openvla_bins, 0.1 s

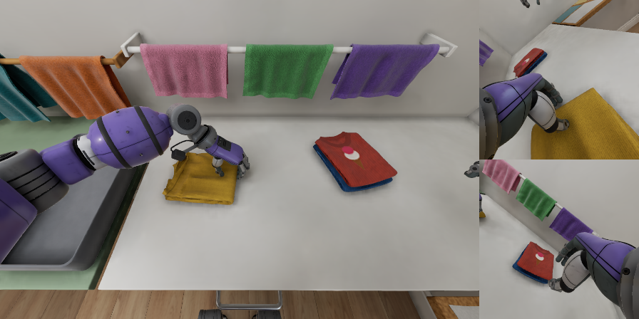R 443 50 312, -5 32 95, -16 -94 31, 39, tips 15 20 124, 21 74 125, 4 74 125, -12 74 122. L -29 45 542, -1 63 78, -100 -6 4, 38, tips 15 -20 124, 21 -73 125, 4 -74 126, -12 -74 122. Base. Head 0 52. Camera 1289, 0 -62 -78

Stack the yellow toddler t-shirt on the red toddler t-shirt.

128 128 128 128 128 128 104 128 128 128 128 128 128 128 128 128 128 128 128 128 129 129 128 128 128 102 128 128 128 128 128 128 128 128 128 128 128 128 128 128 128 128 128
